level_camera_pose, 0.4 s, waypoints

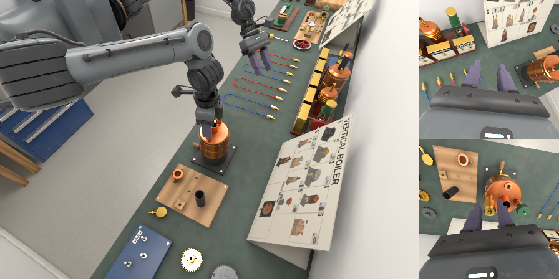R -18 551 423, 0 100 -1, 15 1 99, 35. L 188 522 671, 39 71 -59, -84 0 -55, 38. Base. Camera 779, -2 82 57, 100 2 0
R495638356500600499515501599035 L547630418539571441416500445038 B500500500

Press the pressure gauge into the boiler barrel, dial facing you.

R495632355500600499515501599035
